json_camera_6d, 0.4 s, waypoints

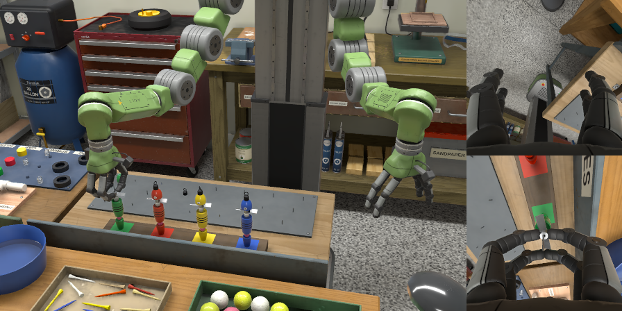R -334 108 1319, 2 87 50, -39 46 -80, 6, tips 18 -11 130, 18 11 130, -18 6 130, -18 -6 131. L 409 116 1203, 3 87 50, -95 18 -26, 126, tips 18 74 147, 18 -74 147, -18 -74 147, -18 74 147. Base. Camera 871, -2 -87 -50
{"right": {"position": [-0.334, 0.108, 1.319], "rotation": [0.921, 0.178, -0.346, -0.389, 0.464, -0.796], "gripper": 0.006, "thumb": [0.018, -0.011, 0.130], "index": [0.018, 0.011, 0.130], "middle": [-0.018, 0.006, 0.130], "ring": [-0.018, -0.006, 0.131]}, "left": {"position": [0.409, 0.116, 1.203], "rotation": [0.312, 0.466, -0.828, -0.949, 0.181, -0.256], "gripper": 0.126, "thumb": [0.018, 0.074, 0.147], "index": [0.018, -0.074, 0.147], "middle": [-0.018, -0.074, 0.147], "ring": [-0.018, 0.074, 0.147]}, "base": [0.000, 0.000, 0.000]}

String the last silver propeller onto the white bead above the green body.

{"right": {"position": [-0.334, 0.108, 1.320], "rotation": [0.921, 0.178, -0.347, -0.389, 0.464, -0.796], "gripper": 0.006, "thumb": [0.018, -0.012, 0.130], "index": [0.018, 0.011, 0.130], "middle": [-0.018, 0.006, 0.130], "ring": [-0.018, -0.006, 0.131]}, "left": {"position": [0.409, 0.116, 1.203], "rotation": [0.312, 0.467, -0.828, -0.950, 0.180, -0.257], "gripper": 0.126, "thumb": [0.018, 0.074, 0.147], "index": [0.018, -0.074, 0.147], "middle": [-0.018, -0.074, 0.147], "ring": [-0.018, 0.074, 0.147]}, "base": [0.000, 0.000, 0.000]}
